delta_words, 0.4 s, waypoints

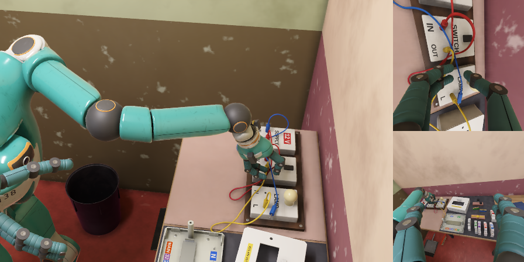R -210 545 422, 93 34 15, 9 17 -98, 126, tips 0 -75 146, 12 74 147, -12 74 147. L 194 903 813, 44 89 9, 88 -40 -27, 18, tips 0 18 146, 12 -16 147, -12 -17 147. Base. Camera 998, 0 68 73, 100 0 0

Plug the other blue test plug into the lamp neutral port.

R down 1 tipaway 0 L down 6 ccw 3 open 1t500500500i500500500m500500500 B500500500
